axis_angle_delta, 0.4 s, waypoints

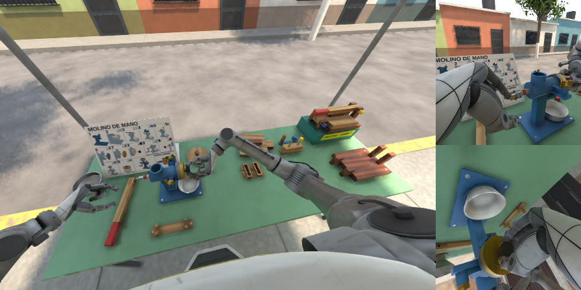R 511 45 171, -2 100 -4, -70 -4 -71, 22, tips 15 31 133, 26 70 135, 7 69 134, -11 47 60. L 422 334 211, 17 -67 -72, -93 13 -34, 20, tips 14 -25 134, 17 -76 135, 7 -47 80, -10 -43 71. Base. Head -12 49. Camera 130 -14 759, 64 -13 -75, -20 -98 0

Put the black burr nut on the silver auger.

right position: 0.0 0.1 -0.1; rotation: -0.01 1.00 0.10 5.2; gripper: 1.6; thumb: 0.0 -0.1 0.0; index: 0.0 -0.1 0.0; middle: -0.1 0.1 0.0; ring: 0.0 -0.1 0.0
left position: 0.0 -0.1 0.0; rotation: -0.77 0.05 -0.63 0.2; gripper: 2.0; thumb: 0.0 0.0 0.0; index: 0.0 0.0 0.0; middle: 0.0 0.0 0.0; ring: 0.0 0.0 0.0
base: 0.1 -0.1 0.0
head: 0.1 0.1
